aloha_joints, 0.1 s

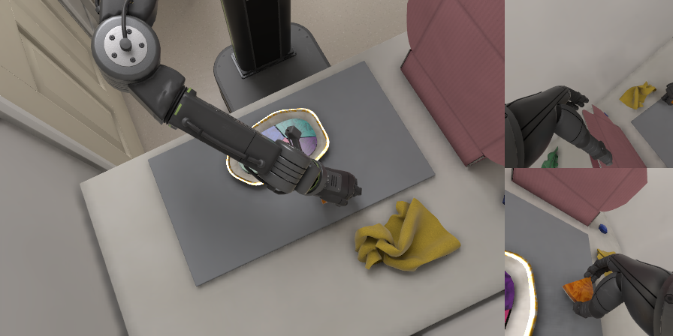R joints 78 34 -105 72 108 -32 -33, 601 -123 46, 1 0 -100, 52 85 0, 43, tips 13 12 104, 20 67 105, 5 67 105, -8 34 49, -18 34 44. L joints 133 33 -115 99 92 -68 64, 558 112 402, 0 0 -100, -100 0 0, 81, tips 13 10 103, 18 -89 104, 3 -90 105, -11 -90 102, -24 -88 86. Torso joints 745. Base. Camera 715 -275 813, -28 2 -96, 41 91 -10
[2.325, 0.574, -2.012, 1.726, 1.604, -1.180, 1.126, 1.00, 0.013, 0.010, 0.103, 0.018, -0.089, 0.104, 0.003, -0.090, 0.105, -0.011, -0.090, 0.102, -0.024, -0.088, 0.086, 1.365, 0.595, -1.838, 1.252, 1.885, -0.557, -0.583, 0.53, 0.013, 0.012, 0.104, 0.020, 0.067, 0.105, 0.005, 0.067, 0.105, -0.008, 0.034, 0.049, -0.018, 0.034, 0.044, 0.745, 0.000, 0.000, 0.000]

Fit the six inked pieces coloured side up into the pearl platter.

[2.327, 0.573, -2.011, 1.724, 1.606, -1.182, 1.124, 1.00, 0.013, 0.010, 0.103, 0.018, -0.089, 0.104, 0.003, -0.090, 0.105, -0.011, -0.090, 0.102, -0.024, -0.088, 0.086, 1.514, 0.752, -2.017, 1.550, 1.625, -0.438, -0.141, 0.35, 0.014, 0.024, 0.102, 0.019, 0.060, 0.104, 0.005, 0.061, 0.104, -0.008, 0.035, 0.048, -0.018, 0.034, 0.043, 0.744, 0.000, 0.000, 0.000]
